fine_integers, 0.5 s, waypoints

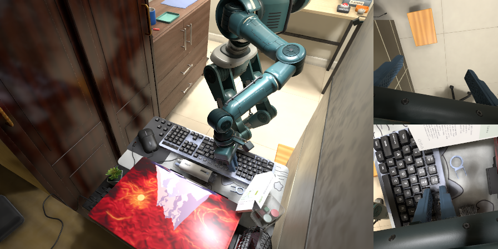R 386 -563 59, 32 13 -94, 34 -94 -1, 14. L 432 279 189, 0 0 -100, 0 100 0, 110. Base. Camera 616 -993 753, -51 46 -72, 67 74 0
38560,-56338,5876,-29817,-5190,-5258,1441,43213,27935,18887,-1,31416,0,11000,0,0,0

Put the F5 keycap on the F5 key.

38734,-56337,5207,-29826,-5199,-5289,1148,43209,27939,18887,-1,31415,-1,11000,1,0,1
